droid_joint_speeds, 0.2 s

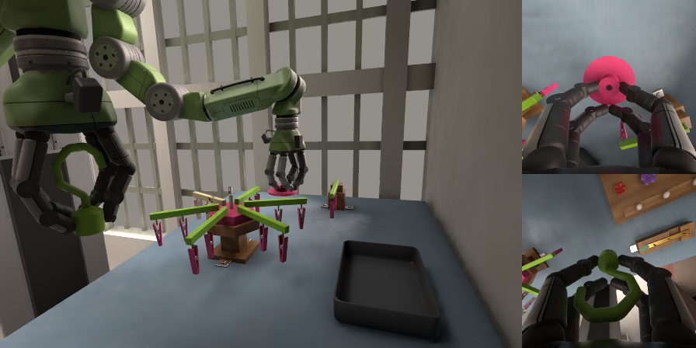R joints -10 -16 73 52 126 140 -129, 488 -128 180, 0 0 -100, -9 -100 0, 24, tips 19 -20 147, 18 20 147, -18 9 143, -18 -10 144. L joints 27 -7 44 64 45 -127 -87, 449 387 82, -1 -1 -100, 25 97 -1, 23, tips 18 19 146, 18 -19 146, -18 -7 142, -18 7 142. Torso joints 804. Base. Camera 837 -264 283, -57 79 -21, 81 58 -5

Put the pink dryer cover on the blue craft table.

[0.00, 0.00, 0.00, 0.00, 0.00, 0.00, 0.00, 0.93, 0.000, 0.000, 0.000, 0.000, 0.000, 0.000, 0.000, 0.000, 0.000, 0.000, 0.000, 0.000, 0.00, 0.19, -0.45, -0.16, -0.37, 0.65, -0.37, 0.94, 0.000, 0.000, 0.000, 0.000, 0.000, 0.000, 0.000, 0.000, 0.000, 0.000, 0.000, 0.000, 0.000, 0.000, 0.000, 0.00]
